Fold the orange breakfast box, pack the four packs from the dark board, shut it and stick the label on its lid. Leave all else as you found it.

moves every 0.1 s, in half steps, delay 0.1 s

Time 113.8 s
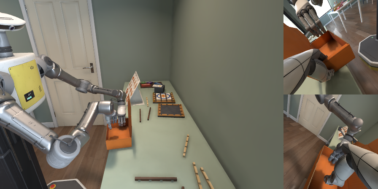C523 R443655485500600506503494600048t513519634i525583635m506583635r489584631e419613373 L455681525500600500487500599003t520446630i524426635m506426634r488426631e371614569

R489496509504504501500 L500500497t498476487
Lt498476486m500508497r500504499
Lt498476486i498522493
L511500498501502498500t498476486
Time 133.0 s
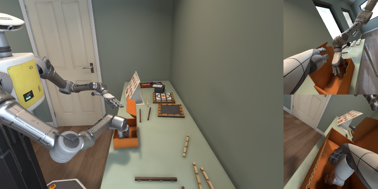C523 R464683479500600500510500600047t513520634i525583635m506583635r489584631e419615381 L441645514520590461433541562039t531395601i529345605m505334610r479347610e333618574

Lr501498497
Rt500502500 L502500497502500501500r501500500
L501500498r500500499
Lr500501500
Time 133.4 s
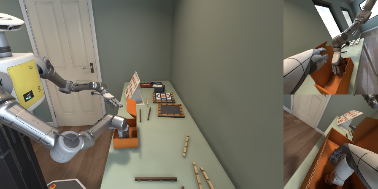C523 R464683479500600499510501600047t513520634i525583635m507583635r489584631e419614381 L440645514519590462433540562039t531395601i529345605m504335610r481347610e332617575

Rt500501500i500500501m500501501 Lr500495494
Lt497510510i499505506m500502503r500496496
Lt491540529i499513514m501515513r501498498
Rt500501499 Lt484577535i497530524m502534522r504515512
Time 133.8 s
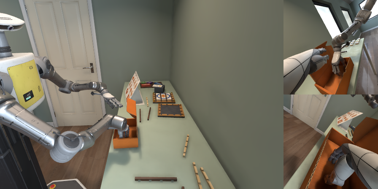C523 R464683479500600500510500600047t513519634i525583635m507582635r489584631e419615381 L440645514519590462433540562043t529401607i528348609m504336612r481345608e332616575

Lt482597521i497531521m502539520r506533521
Li498523513m501534511r506534518
Rm500502501 Lt494542495i499514506m500520504r503522509
Lr501511503
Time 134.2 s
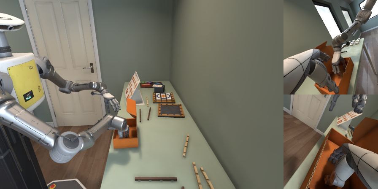C523 R464683479500600501510499600048t513519633i525582635m507582635r489584631e419615381 L440645514519590462433540562101t510499636i525382633m506382635r488380630e332616575

Lm500503500
R496516495m500503501
R496494495t500501501i500501500
R496464495497502500500
